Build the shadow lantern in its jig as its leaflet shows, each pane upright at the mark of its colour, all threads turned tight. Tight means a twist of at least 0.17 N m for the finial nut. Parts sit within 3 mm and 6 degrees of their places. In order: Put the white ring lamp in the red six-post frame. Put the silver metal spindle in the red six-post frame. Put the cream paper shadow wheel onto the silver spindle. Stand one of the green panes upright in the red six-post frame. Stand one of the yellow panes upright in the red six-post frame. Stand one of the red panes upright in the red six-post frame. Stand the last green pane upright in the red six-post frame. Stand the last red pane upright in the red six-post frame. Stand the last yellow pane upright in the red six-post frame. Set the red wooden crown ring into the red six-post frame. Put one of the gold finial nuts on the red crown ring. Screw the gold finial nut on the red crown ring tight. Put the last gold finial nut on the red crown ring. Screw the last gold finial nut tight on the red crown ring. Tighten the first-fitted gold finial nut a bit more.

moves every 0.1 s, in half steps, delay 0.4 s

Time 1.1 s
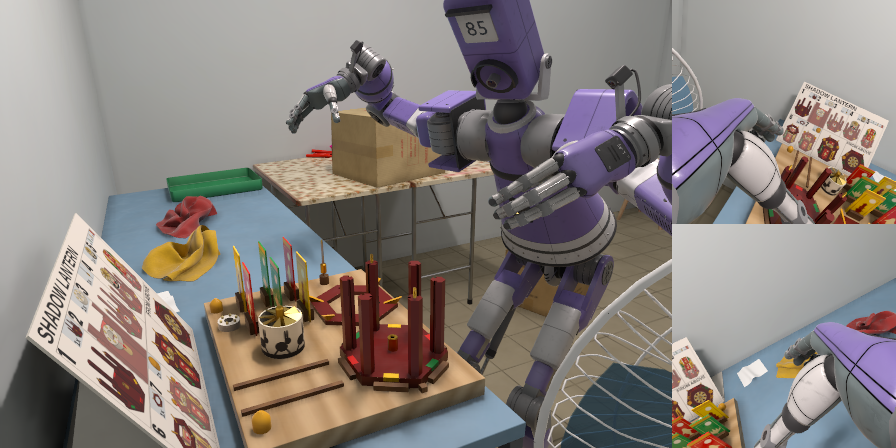C519 R483533546480565427405507532096t515488623i521606624m504606625r487607622e535537637 L554544407431557545557504582096t515512623i521394624m504394625r487393622e646577421

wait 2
Ri501500500r500489501
Ri502500500m501500500r500458494
Ri502500500m502500500r502437467
Rm502500500r503451448
Rr502480459
Rr501497481
Rr500499493
Rr500500494
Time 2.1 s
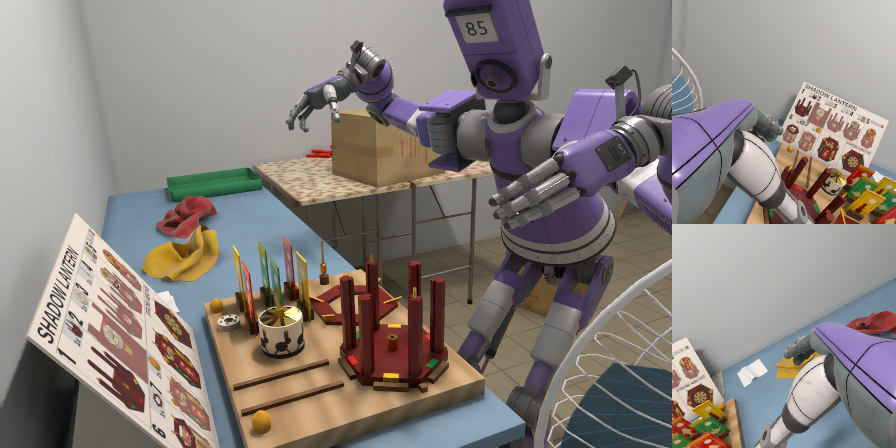C519 R483533546480565427405507532096t515488623i523605624m505606625r489549601e535537637 L554544407431557545557504582096t515512623i521394624m504394625r487393622e646577421

R500494500r500501496e508488503 L500494500e506490500
R502480502e521462506 L500480500e514472501
R502462502e529438508 L502460502e518450501
R502448502e525430506 L502446502e516438499
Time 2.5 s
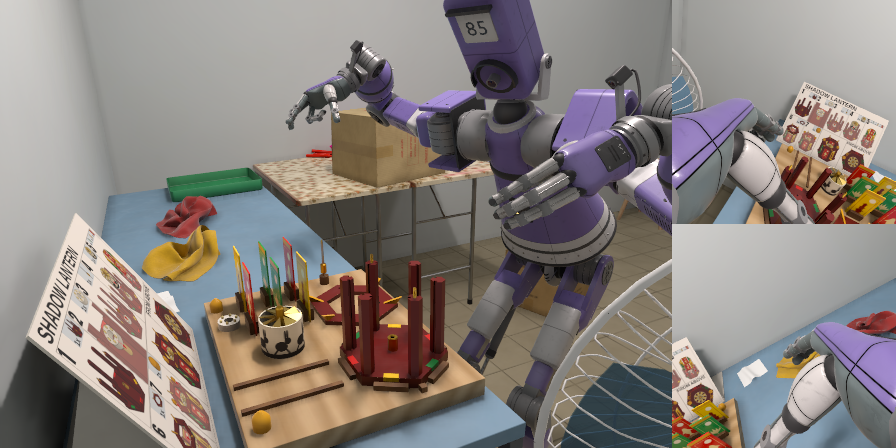C519 R483533546480565427405507532096t515488623i523606624m506606625r490540570e535537637 L554544407431557545557504582096t515512623i521394624m504394625r487393622e646577421

R500448500498500500500e516436503 L502446500498500502500e512440499
R500452500e512444503 L500452500e510446501
R500456500e510448503 L500458500500500500500e508450503
R500456500e508444503 L500456500e508446503
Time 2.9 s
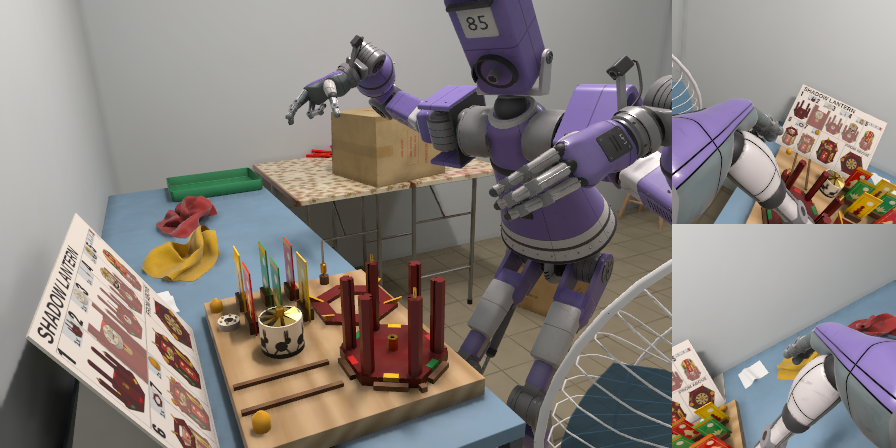C519 R483529546480565427405506532096t515488623i523606624m506606625r490540566e538530638 L554540407431557545557505582096t515512623i521394624m504394625r487393622e648571421

R500462500e510442503 L500462498e510450505
R498472498502500500500e512442505 L498476498e513456509
R498492498e510462501 L498496498502500498500e510478505
R498502498
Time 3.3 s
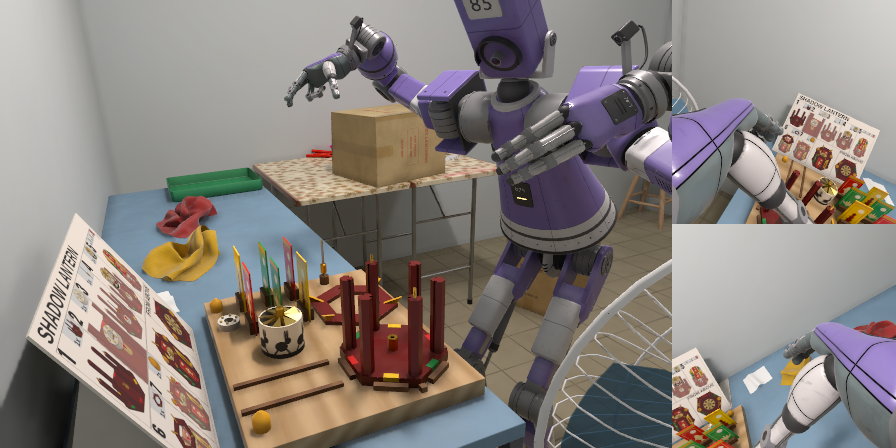C519 R483519546480564426405507531096t515488623i523606624m506606625r490540566e540518639 L554529407431557545557506582096t515512623i521394624m504394625r487393622e651560421

hold
hold
hold
R483498491496500498500t500503501i500494501m500497500 L498506506500502502500t500497501i500503501m500503500r500503500
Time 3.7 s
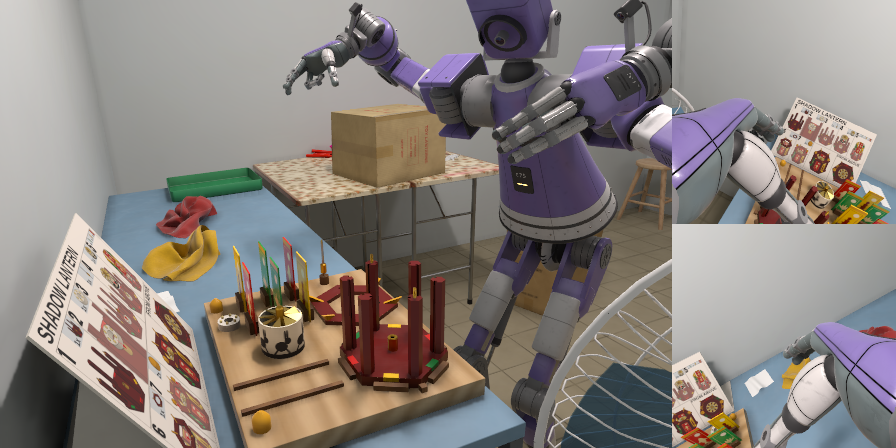C519 R483513546480565427405506531096t515488623i523606624m506606625r490540566e542507639 L554524407431557545557505582096t515512623i521394624m504394625r487393622e653551423

R464498481490498495500t500509501i500488501m500491500 L495516510502504502500t500492501i500508501m500509500r500509500
R437500463483496493500t500512501i500486501m500488500 L487530519504508504500t500488501i500511501m500512500r500512500
R422502450481496491500t500512500i501488500m500488500 L486538525506510506500t500488500i500512500m500512500r500512500
R432508447485496491500t500511500i501489500m500488500 L486540525506510506500t500496501i500502500m500501500r500505500
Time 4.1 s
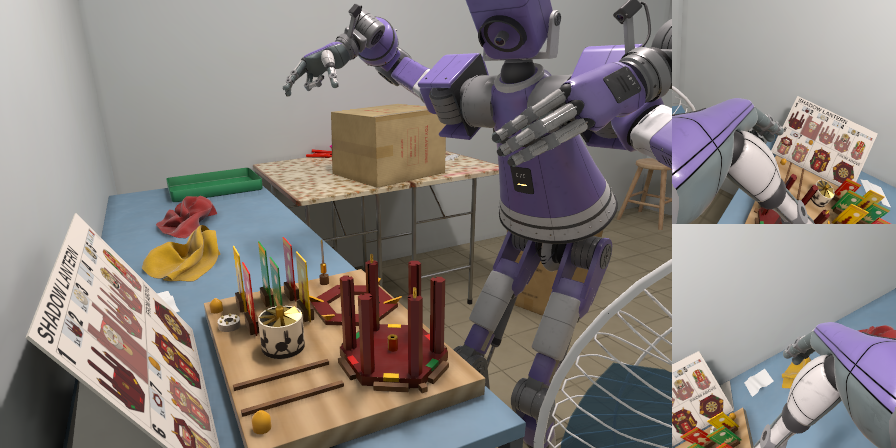C519 R483514546480565427405507532096t515488623i523606624m506606625r490540566e543507639 L554524407431557545557504582096t515512623i521394624m504394625r487393622e653551422

R455512457491498493500t500512500i500491500m500488500 L490532521504508506500t500483501i500509501m500505500r500504500
R467512464496500494500t500507500i500496500m500494500e400616419 L491526519504508504500t500499500i500499500m500500499
R469514464496500494500t500505500i500497500m500495500e422594422 L491526519504508504500t500486499i500508500m500505500
R466516446498496496500t500503500m500498500 L490534523506508504500t500506499i500498499m500502500
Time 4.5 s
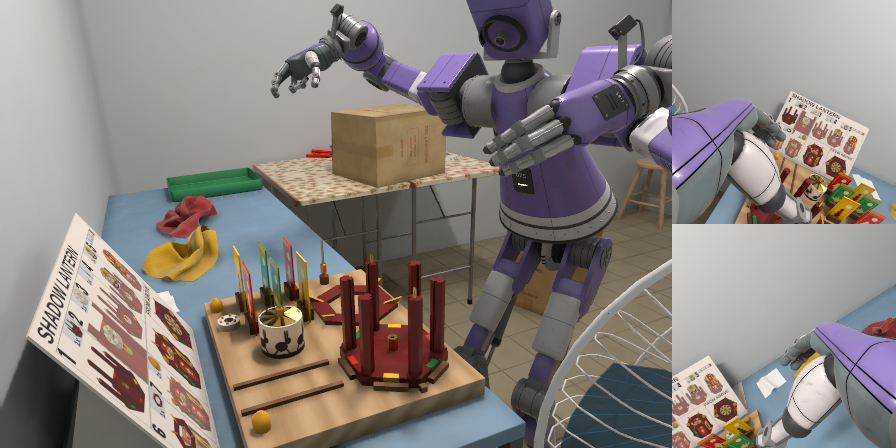C519 R472513539485558420405514528077t515500624i523590626m506594625r490540566e530512634 L552530411432554550561504579078t515500624i521407626m504406625r488406622e653556424

R460532425503494492500t501515499i499492499m500492499r500500498 L488550531509510507500t500497500i500502500m500504501
R463540407507494491500t500502500i500499500m500499500r500499500 L489558539509512511500t500507499i500498499m500501500
R470550400512494493500i500502500r500500501 L491564543511512511500i500499500m500499500
R483556401518494495500m500502500r500500501 L497564544513510513500m500499500
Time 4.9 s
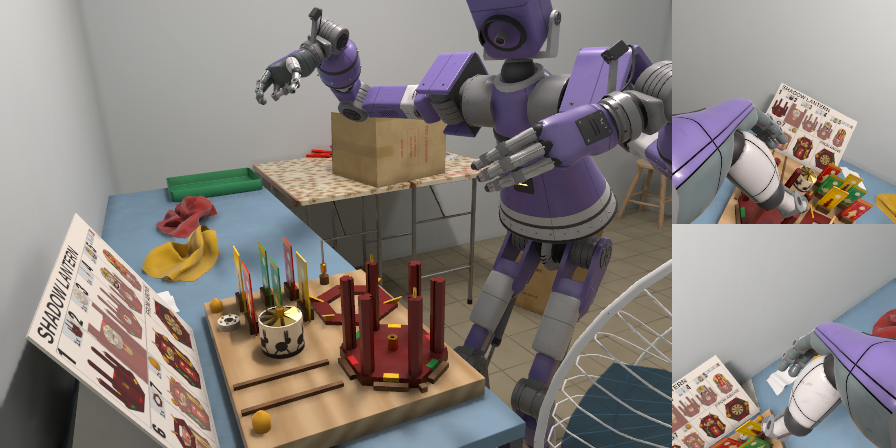C519 R464515531489555417406520526057t515511624i524582626m506583625r490540566e511532620 L550535415433550555565503576066t515491625i521411626m504409625r488410622e653562427

R491558402522492496500 L501564546515508513500t500502500
R497560402526494500500 L507564544515504515500
R499564406528494502500t500499500 L513564541515500515500
R503566410533494506500 L519564541517496515500
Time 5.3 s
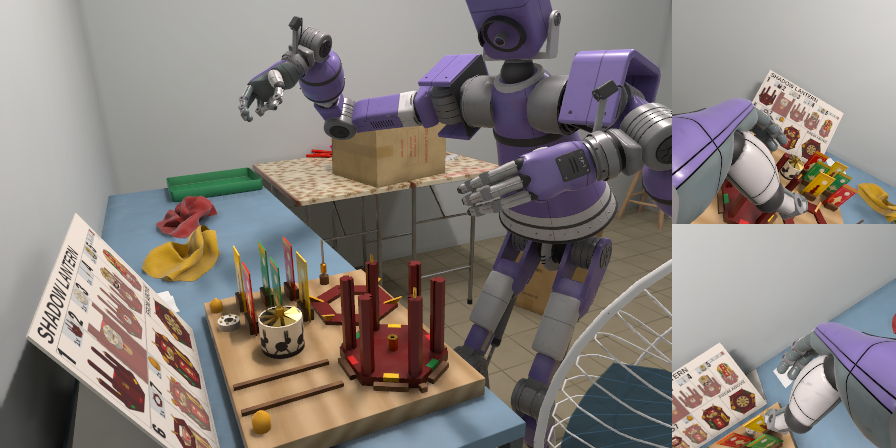C519 R456525511497560420406525523050t515515624i524580625m506580625r490540566e498541595 L548548424435541564571503570068t515494624i521411625m504411625r488410622e654575436

R506562421533494510500 L527562540517492515500
R509558431535496513500 L533560536517488513500
R507554439535496515500 L536556529515486511500
R508548445535498517500e503484436 L540552527515482509500
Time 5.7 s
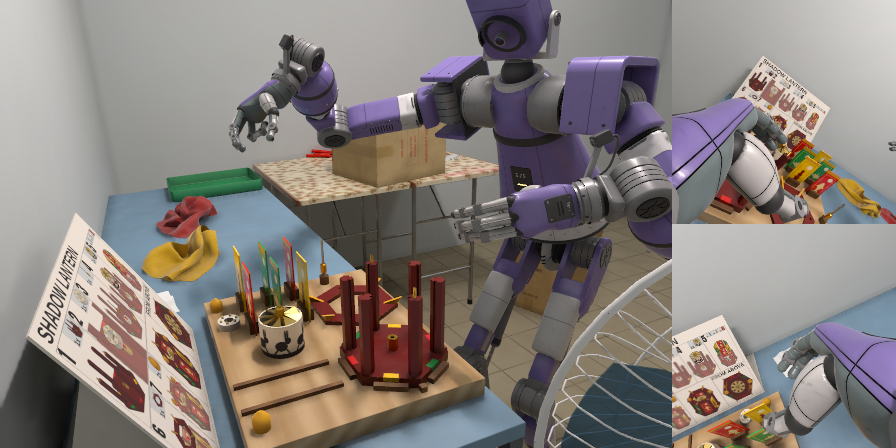C519 R455537494501573431405522522052t515514624i524580625m506580625r490540566e494542580 L549559432433528569572503569070t515496624i521411626m504411625r488410622e657585446

R504542452534498520500e504476442 L546550523513480507500
R501532460532498522500e503464454 L550546518512478505500
R498524468530498522500e505466456 L549542514510478503500
R494512476528500524500e505464462 L549538512508478501500
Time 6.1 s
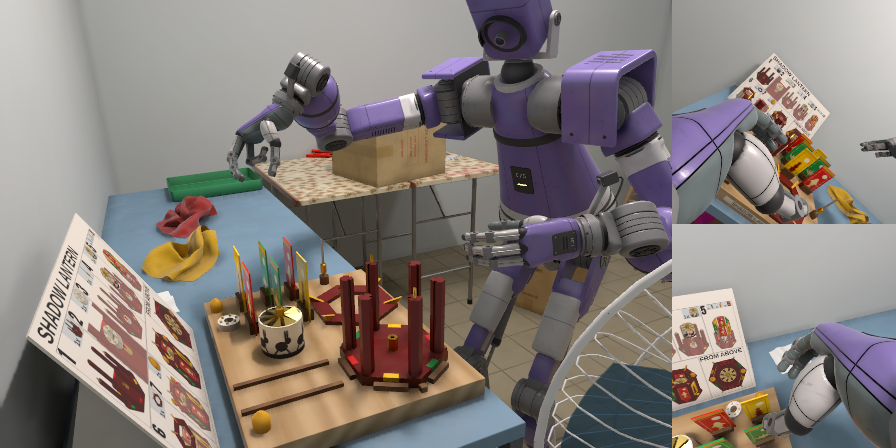C519 R457550480497587451403509523052t515513624i524580625m506580625r490540566e493542564 L555571439426514566567501575070t515496624i521411626m504411625r488410622e663594466

R493508481528500526500e507466461 L551538510506476498500
R491504483528500528500e509466463 L553536510506476496500
R491502485526500528500e511466463 L553530508506478496500e533468568
R491502487526500528500e511470463 L549528506506480496500e542462547
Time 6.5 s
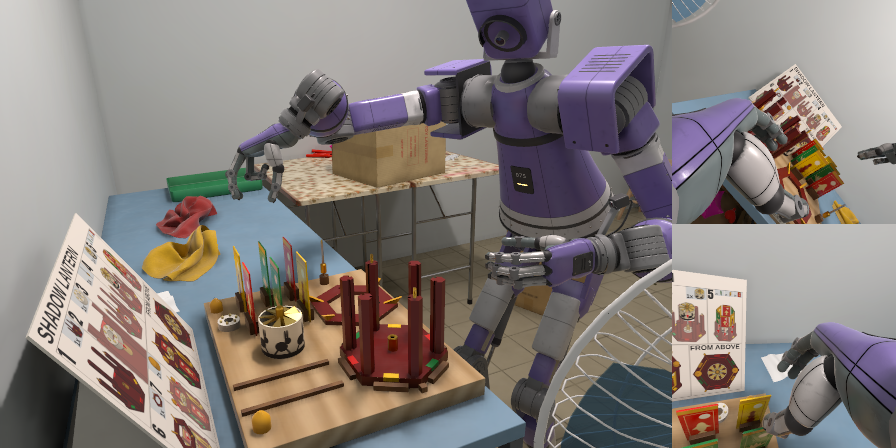C519 R456557472482595475403487521052t515513624i524580625m506580625r490540566e495534551 L566581443415505552552497585070t515496624i521411626m504411625r488410622e672595492

R491502487524500526500e513472463 L542524503504482496500e541462533
R493500488520500521500e514476469 L530516504502486498500e530468522
R493502492513500515500e510482477 L518510503502492498500e521476510
R496504496509500509500e507490485 L510508501502496498500e512486503
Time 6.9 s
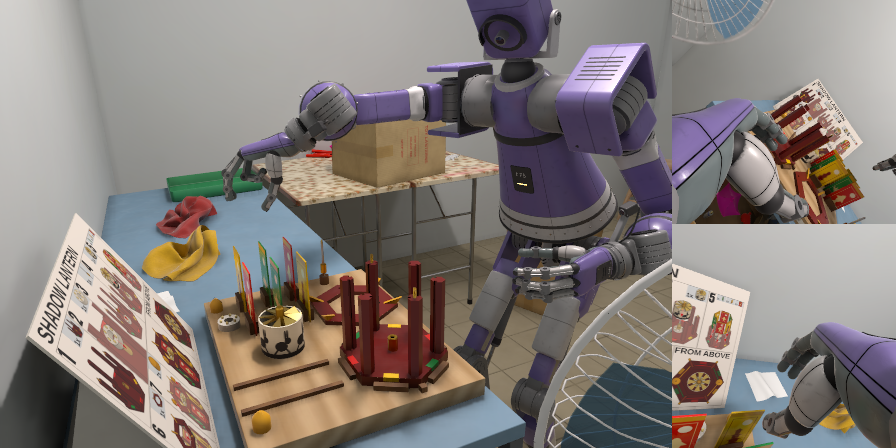C519 R453559469464593493408465516052t515513624i524580625m506580625r490540566e497527543 L576588444408506538537492592070t515496624i521411626m504411625r488410622e678589507

Le506496502
hold
hold
hold
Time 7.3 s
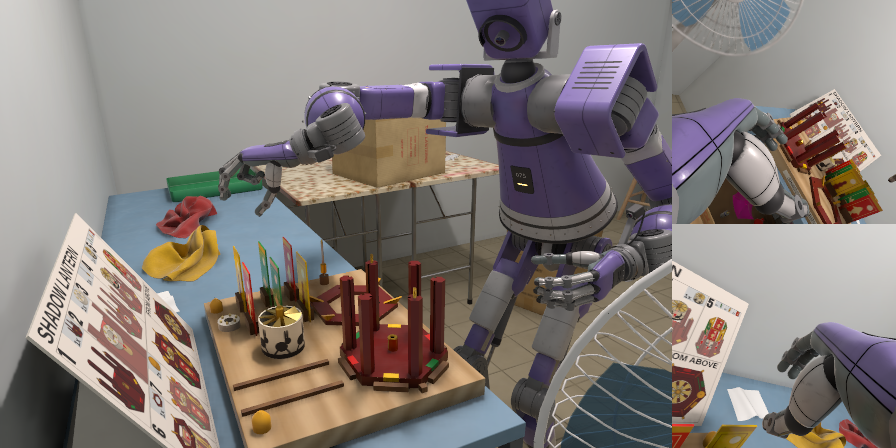C519 R451559468451587505414451511052t515513624i524580625m506580625r490540566e499523538 L582591444405507530529490595070t515496624i521411626m504411625r488410622e683583510

B500501499
B502504497
B504509494
R502500496 B507514491
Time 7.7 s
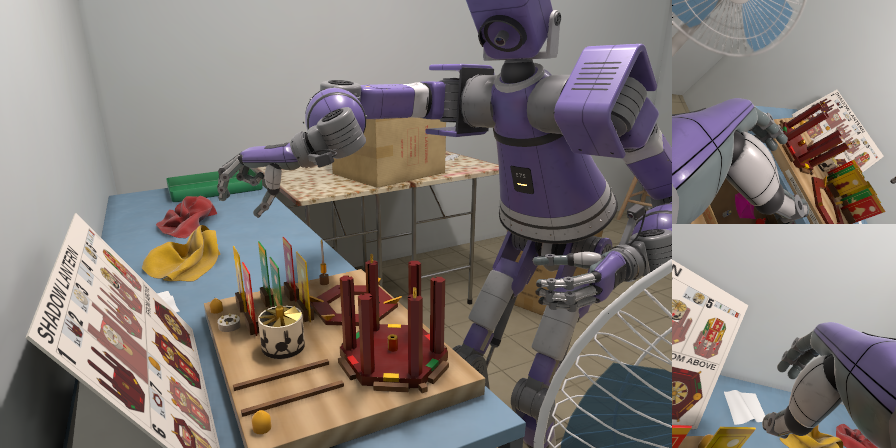C519 R451559468450587506414450510052t515513624i524580625m506580625r490540566e499523538 L582591444405507529528489595070t515496624i521411626m504411625r488410622e683583510

R502500496 B509520487
B512524484
B513527481
B515531479
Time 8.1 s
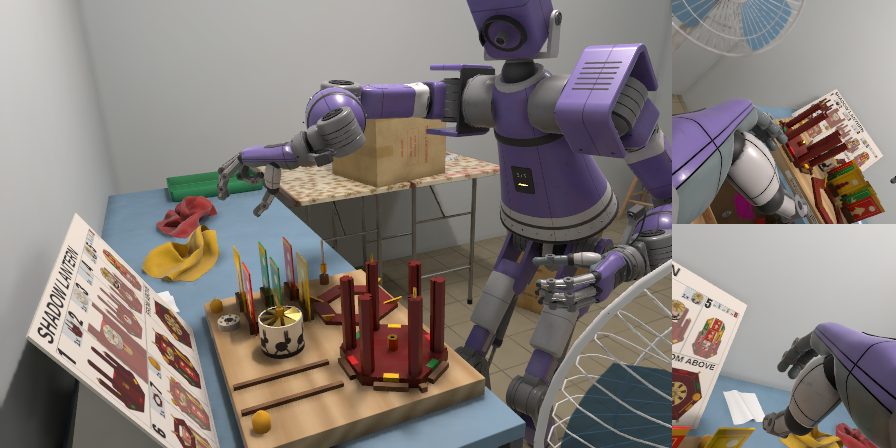C519 R451559467450587506414450511052t515513624i524580625m506580625r490540566e500523536 L582591442405507530529489595070t515496624i521411626m504411625r488410622e684583506

B516534477
B518536476
B519538475
B519539474
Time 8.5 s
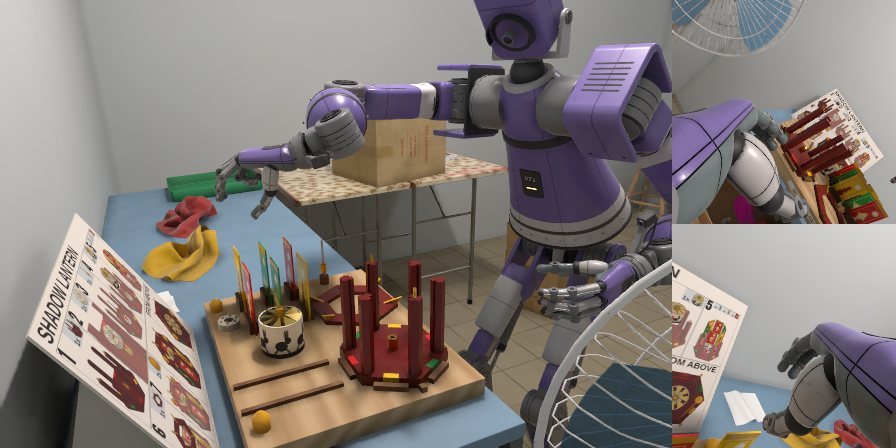C519 R451558464451587508415450515052t515513624i524580625m506580625r490540566e501523532 L580591434406507534533489594070t515496624i521411626m504411625r488410622e684583495

B519539473
B519539473
B519538474
B518536475
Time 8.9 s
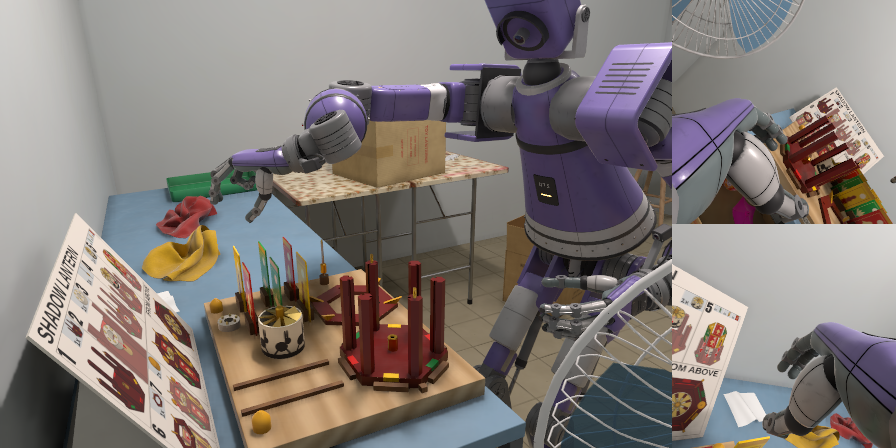C519 R449559459451587512416450521052t515513624i524580625m506580625r490540566e505523521 L575591419409507541540489591070t515496624i521411626m504411625r488410622e684583469

B517535476
B515531479
B514528481
B512525483
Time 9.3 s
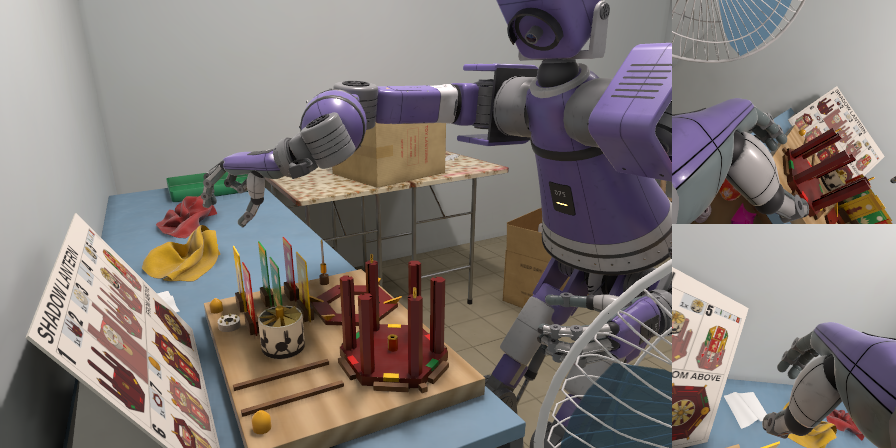C519 R447559455452587515418450527052t515513624i524580625m506580625r490540566e507523515 L570591406412507547546489588070t515496624i521411626m504411625r488410622e682583452

B510521485
B507516489
B505511493
B503507496
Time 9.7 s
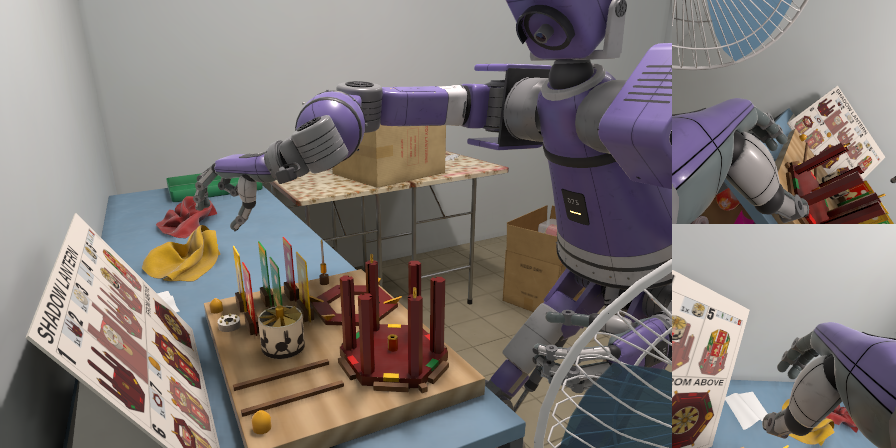C519 R445558451453587518419450532052t515513624i524580625m506580625r490540566e508523507 L565591395415507553552489585070t515496624i521411626m504411625r488410622e679583433

hold
hold
hold
hold
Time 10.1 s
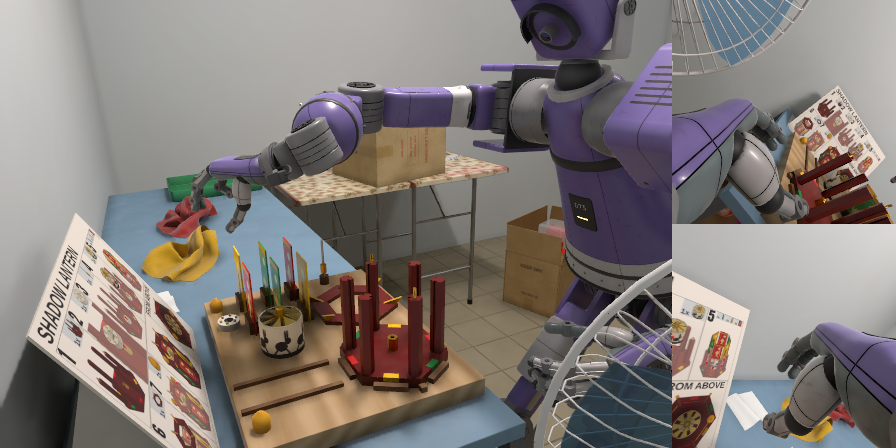C519 R443559449454587520421450535052t515513624i524580625m506580625r490540566e509523503 L562591389417507556555489583070t515496624i521411626m504411625r488410622e677583423

R502500500 B501500500
R506500502 B503500500
R512500503 B506500500
R514500505 B508499500
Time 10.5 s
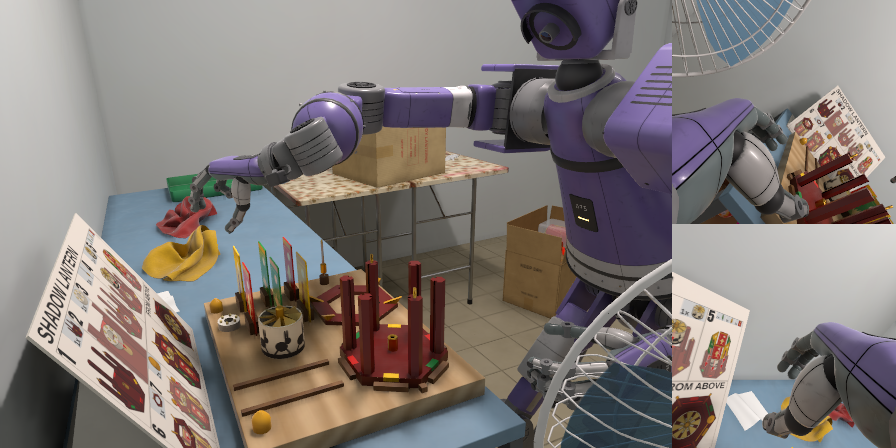C519 R443559449454587520421450535052t515513624i524580625m506580625r490540566e509523502 L561591389417507556555489583070t515496624i521411626m504411625r488410622e677583422

R518502505 B510499500
R523500506 B512499500
R527500506 B514499500
R529500506 B515498500
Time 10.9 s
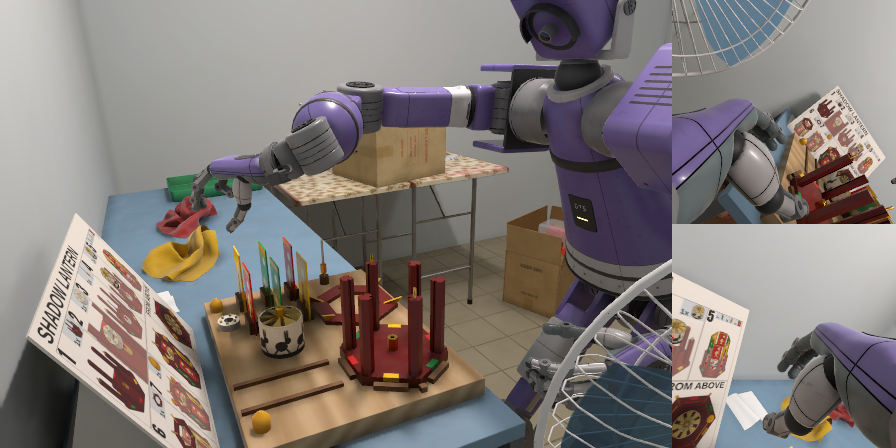C519 R444558449454587520421450535052t515513624i524580625m506580625r490540566e508523503 L561591388417507556555489583070t515496624i521411626m504411625r488410622e676583422

R531502508 B516498500
R531500510 B516498500
R531500510 B516498500
R531500508 B516498500
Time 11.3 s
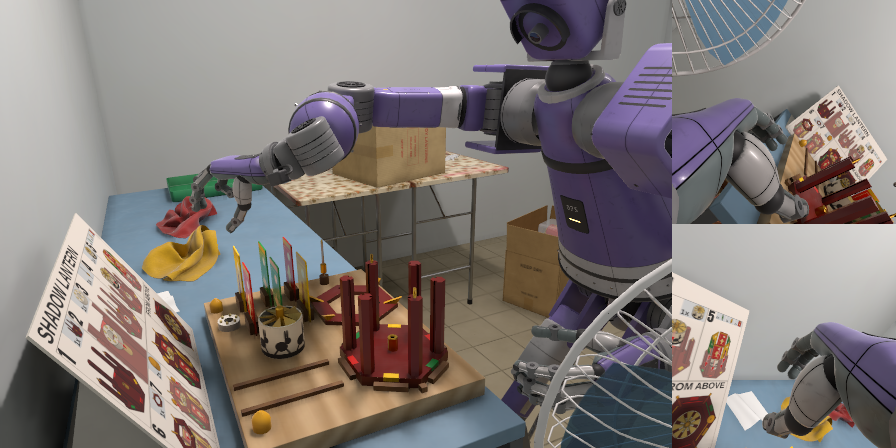C519 R444558449454586520421450535052t515513624i524580625m506580625r490540566e503523504 L556591387417507556555489583070t515496624i521411626m504411625r488410622e672583421

R529500508 B516498500
R527500506 B514498500
R525500506 B512498500
R521500506 B510499500
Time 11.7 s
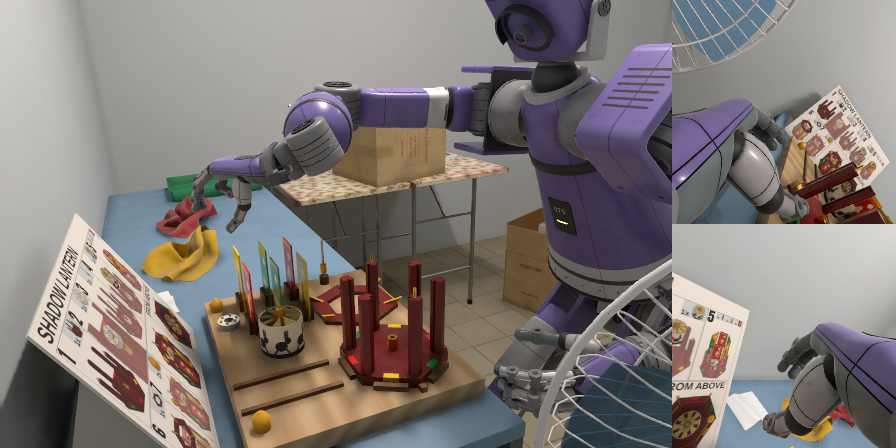C519 R444558449454586520421450535052t515513624i524580625m506580625r490540566e496522505 L549591385417507556555489583070t515496624i521411626m504411625r488410622e665583419

R518500505 B509499500
R512500501 B506499500
R506500502 B504500500
hold
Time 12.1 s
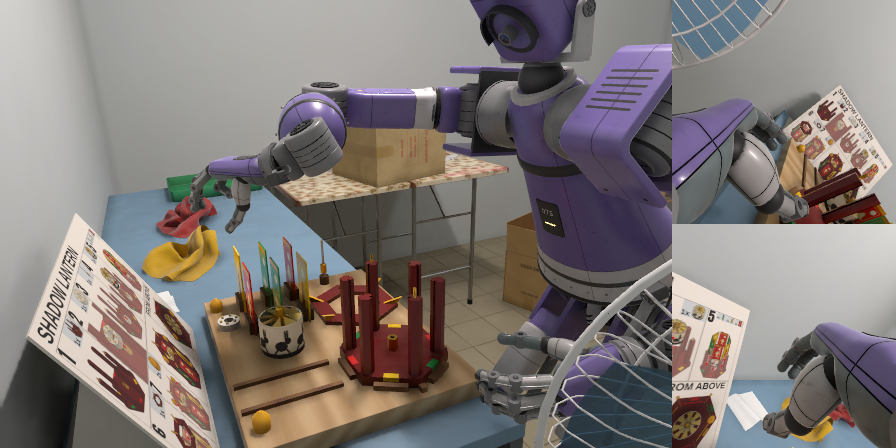C519 R443559449454587520421450535052t515513624i524580625m506580625r490540566e491522506 L543591384417507556555489583070t515496624i521411626m504411625r488410622e659583418

hold
hold
hold
R500506500498504496500
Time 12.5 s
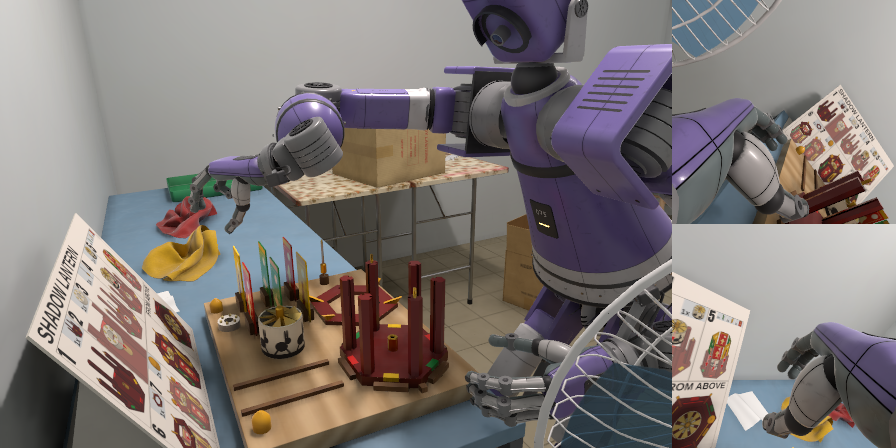C519 R443559449454587520421450535052t515513624i524580625m506580625r490540566e488522505 L541591383417507556555489583070t515496624i521411626m504411625r488410622e657583417

R500512500497510492500e501494486
R498522498495518486500e502490478
R496528498493524484500e502492472
R496536498491528481500e502500468
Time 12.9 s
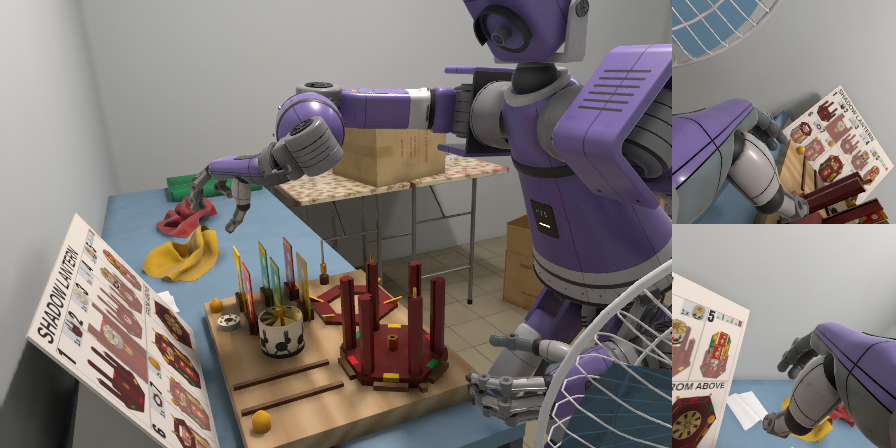C519 R443559449454587520421450535052t515513624i524580625m506580625r490540566e488522505 L541591383417507556555489583070t515496624i521411626m504411625r488410622e657583417

R498536498490528479500e504496470
R496530498490528479500e504496468
R496534500490528479500e504498470
R496538500490528479500e504502470
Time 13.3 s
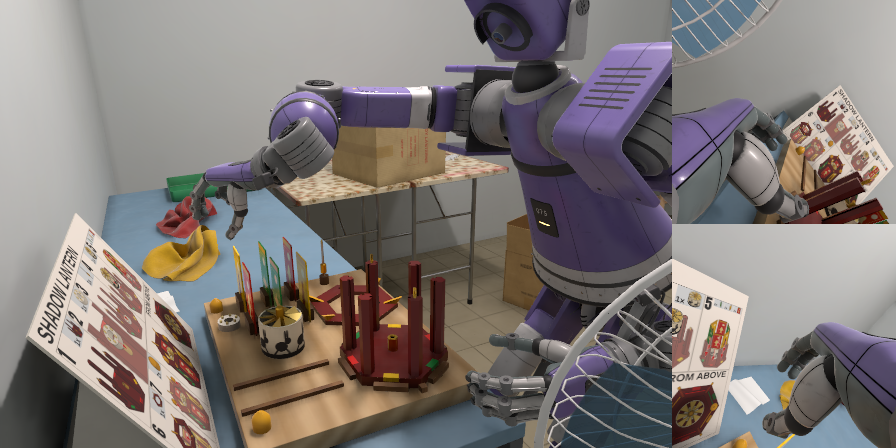C519 R443563449464591521422458546052t515513624i524580625m506580625r490540566e488521501 L541591383417507556555489583070t515496624i521411626m504411625r488410622e657583417

R496530500491528481500e506498469
R496538500491528481500e506504467
R496536500491528481500e506508467
R496536500490528479500e508510467
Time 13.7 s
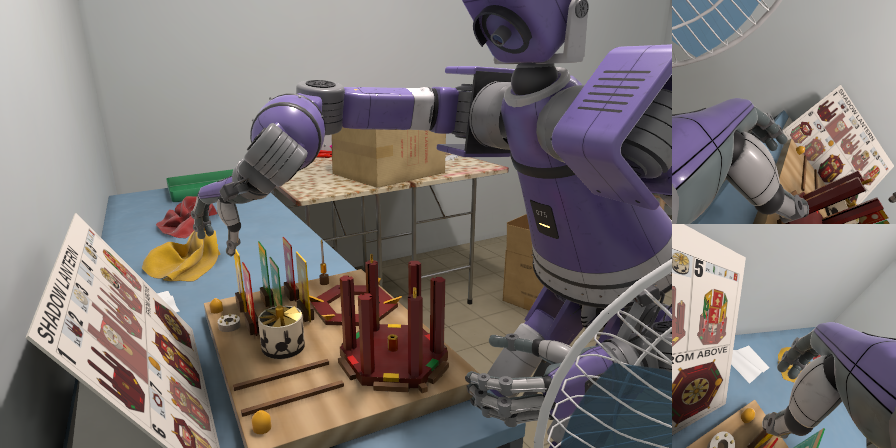C519 R443571449483596521427473563052t515513624i524580625m506580625r490540566e489521495 L541592383417507556555489583070t515496624i521411626m504411625r488410622e657584417

R498538502490528479500e508518467
R498548500491524483500
R498562500493518488500
R498570500498510494500
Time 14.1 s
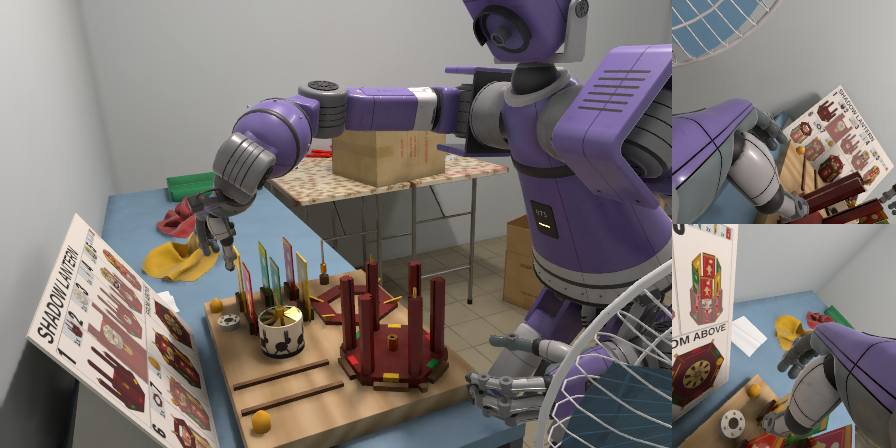C519 R443578448500599516439488578052t515513624i524580625m506580625r490540566e490522488 L541591383417507556555489583070t515496624i521411626m504411625r488410622e657584417

R500566500
R500554500500500500500
R500538500
R500520500
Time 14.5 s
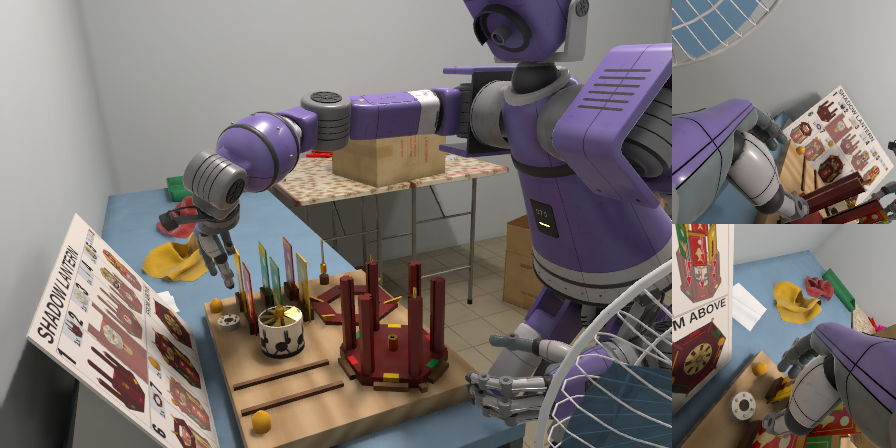C519 R443590448515598508454500589052t515513624i524580625m506580625r490540566e492530481 L541591383417507556555489583070t515496624i521411626m504411625r488410622e657583417

hold
hold
hold
R498510500
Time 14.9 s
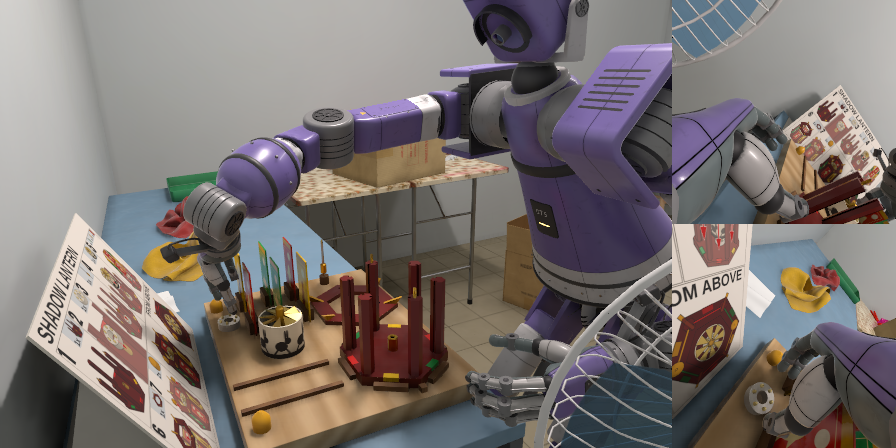C519 R443599448516598508454500589052t515513624i524580625m506580625r490540566e493535479 L541591383417507556555489583070t515496624i521411626m504411625r488410622e657583417

R498520500
R498530500
R498530500t500503500i500497500m500498500
R500530498t500505500i500495500m500495500
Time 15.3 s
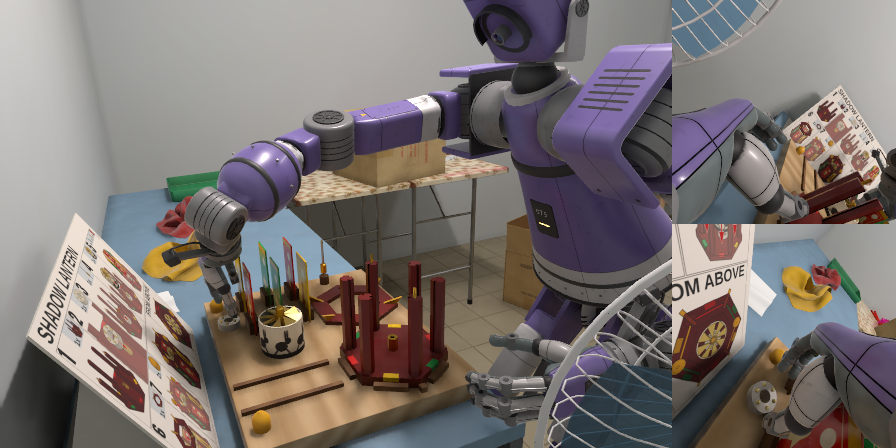C519 R443600448516598508454500589052t515513624i524580625m506580625r490540566e493535479 L541591383417507556555489583070t515496624i521411626m504411625r488410622e657583417

R500522498t500505500i500495500
R500512500t500504500i500495500m500496500
Rt500504500i500495500m500496500
Rt500504500i500495500m500496500
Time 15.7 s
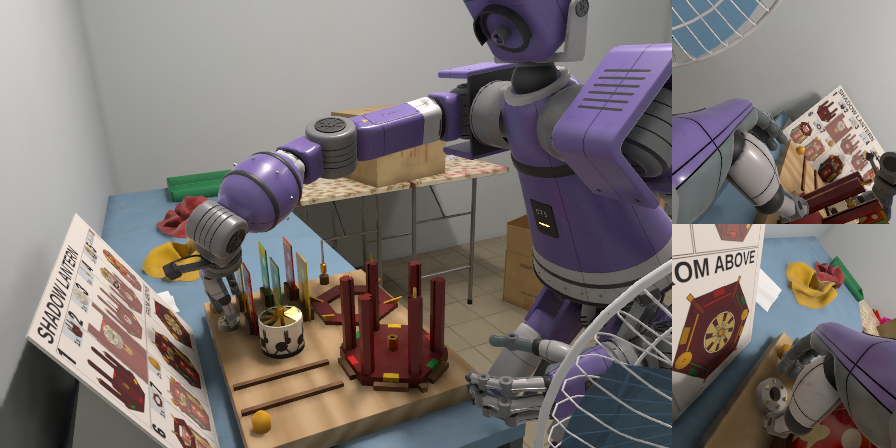C519 R443606448516598508454500589050t515515624i524579625m506579625r490540566e494538478 L541591383417507556555489583070t515496624i521411626m504411625r488410622e657583417

Rt500504500i500495500m500496500
Rt500504500i500495500m500496500
Rt500499500i500497500m500496500
Rt500503499m500499499
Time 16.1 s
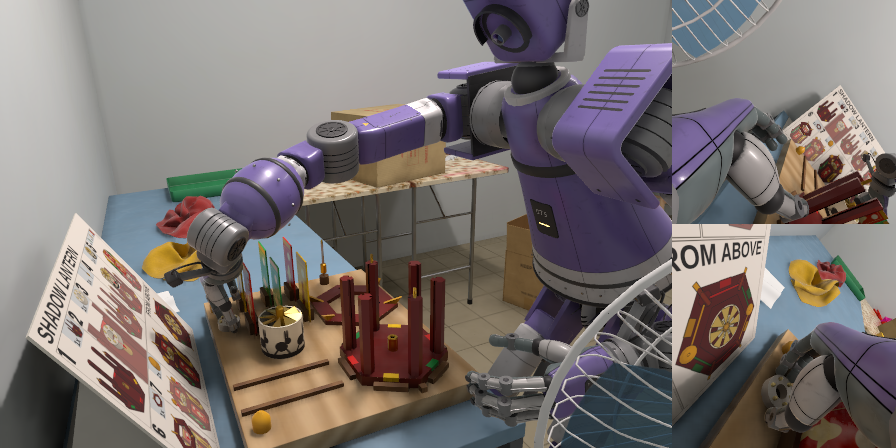C519 R443608448516598508454500589038t515520624i524573625m506573625r490540566e494540477 L541591383417507556555489583070t515496624i521411626m504411625r488410622e657583417

Rt500509498i499496499m500498499r500500498
Rt501515497i499494498m500497499r500500497
Rm500495499r500500497
Ri499493498m500494498r500500497
Rr500500497
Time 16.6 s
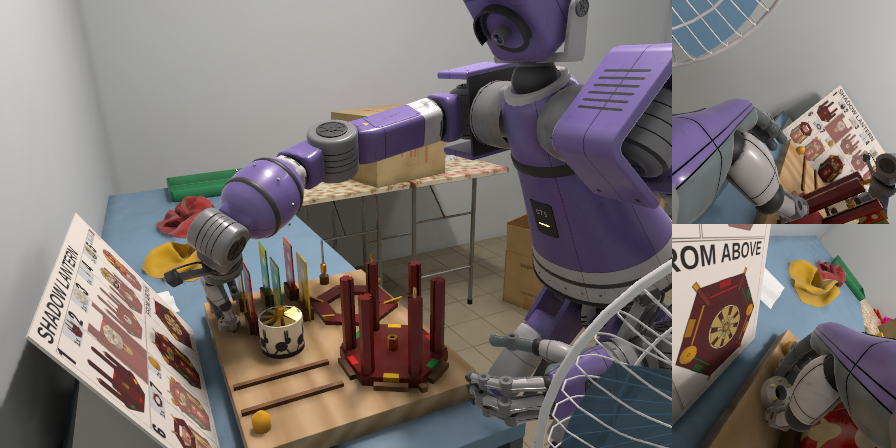C519 R443608448516598508454500589034t515521624i524570626m506570625r490540566e494540477 L541591383417507556555489583070t515496624i521411626m504411625r488410622e657583417

R500498500r500500497
R500482500m500495499r500500497
R500462500
R500436502r500501497
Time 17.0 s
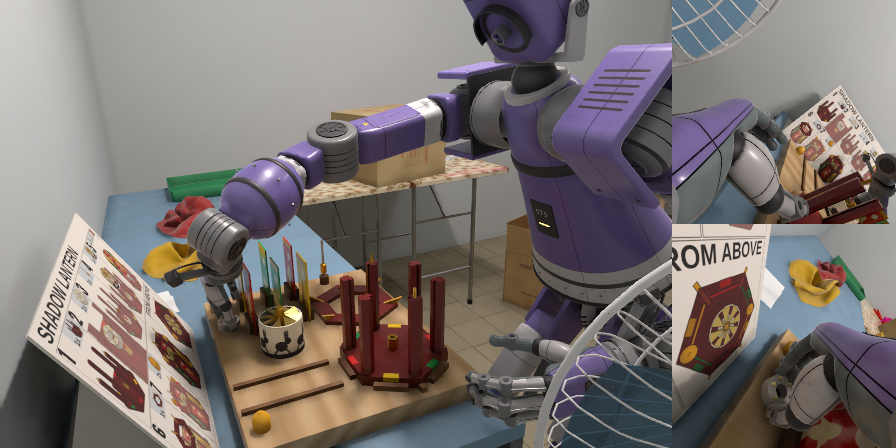C519 R443608448516598508454500589032t515523624i524570625m506570625r490540561e494540477 L541591383417507556555489583070t515496624i521411626m504411625r488410622e657583417

R500420502
R500410500500498500500
R500410500500494500500i499492499r500501499
R502414500500484500500
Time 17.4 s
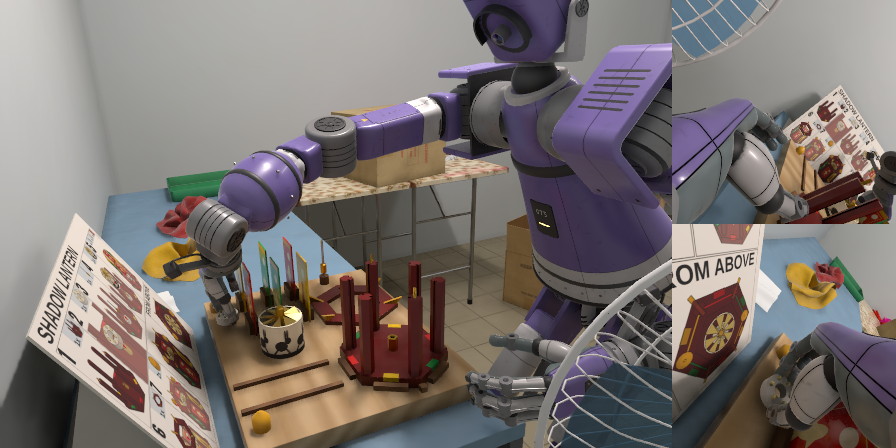C519 R443601448516598508454500589031t515523624i523570625m506569625r490541558e493535479 L541591383417507556555489583070t515496624i521411626m504411625r488410622e657583417

R502422500500474500500
R512444493500466500500
R521462484500462500500e498452526
R532478478500462498500e504448522
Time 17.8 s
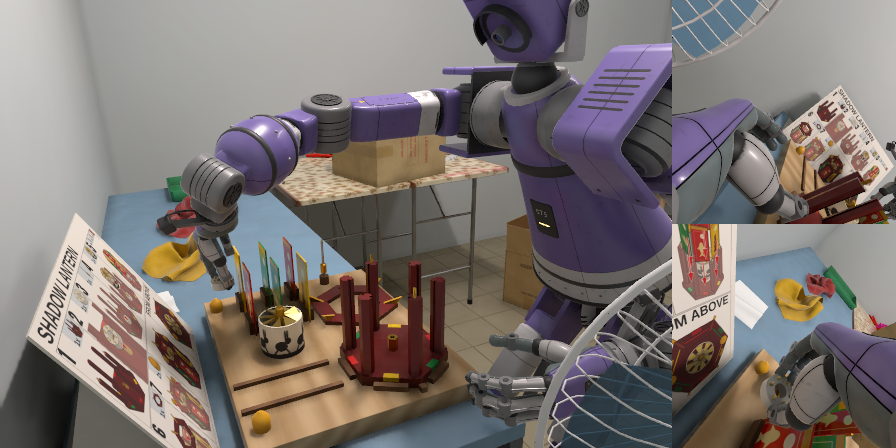C519 R443585448515599508451500587031t515523624i523570626m506569625r490542556e491527482 L541591383417507556555489583070t515496624i521411626m504411625r488410622e657583417

R542486473500464498500e505454514
R548492470500464498500e503470512
R548496468500462500500e503480512
R548494466500462500500e503484508
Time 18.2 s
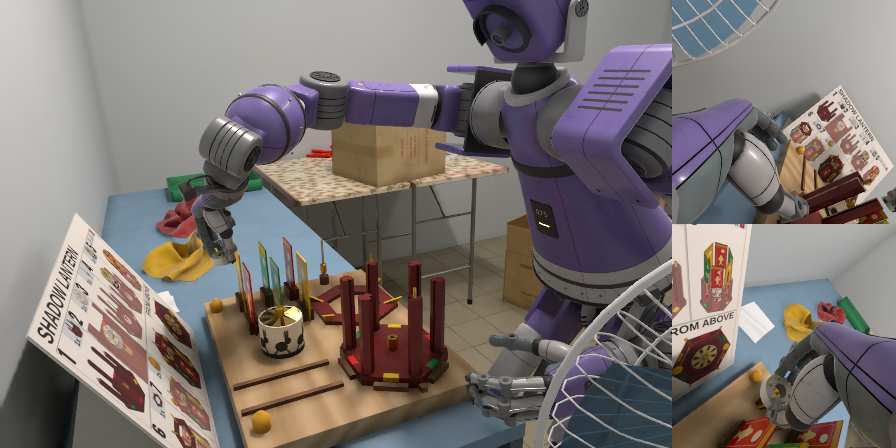C519 R446574446512599512431500573031t515523624i523570626m506569625r490542556e490517489 L541591383417507556555489583070t515496624i521411626m504411625r488410622e657584417

R548494468500464500500e502486506
R548492466500464500500e504482506
R548496468500464498500
R548494468500462498500
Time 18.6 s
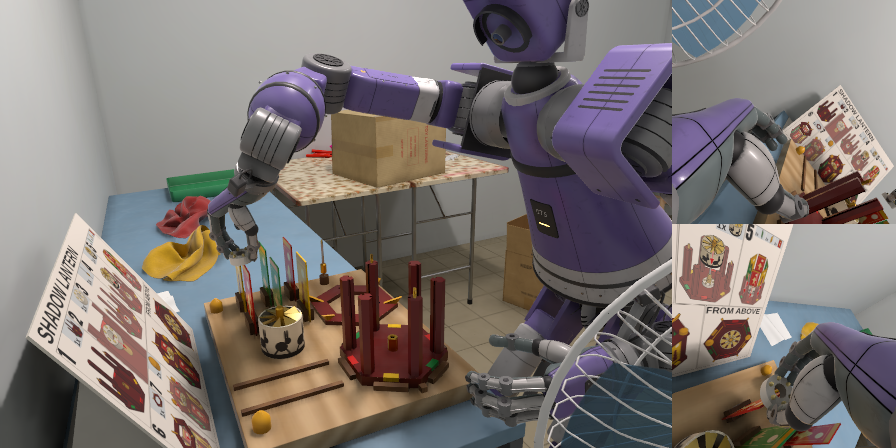C519 R455573440508599515414500552031t515523624i523570626m506569625r490542556e491510491 L541592383417507556555489583070t515496624i521411626m504411625r488410622e657583417

R548494468500462500500
R548494468500462500500
R550494468500462500500
R548492468500464498500
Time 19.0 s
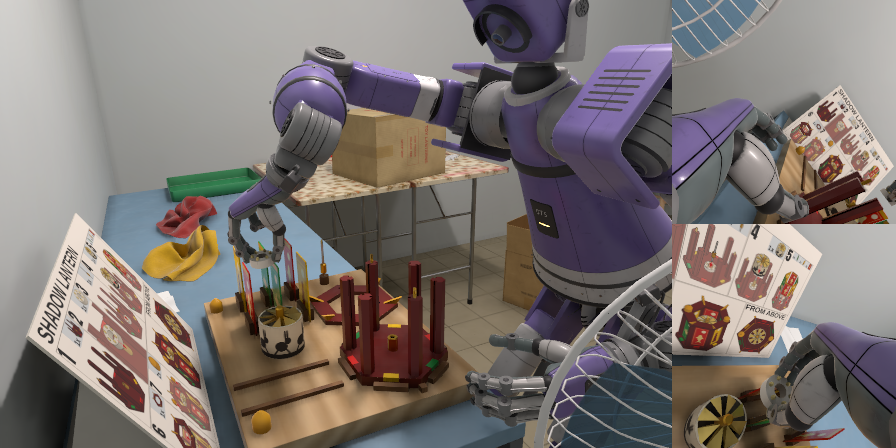C519 R466571433504598517403500524031t515523624i523570626m506569625r490542556e492506492 L541591383417507556555489583070t515496624i521411626m504411625r488410622e657583417

R548492468500462500500
R548494468500462500500
R548496468500462500500
R550494468500462498500e500504496
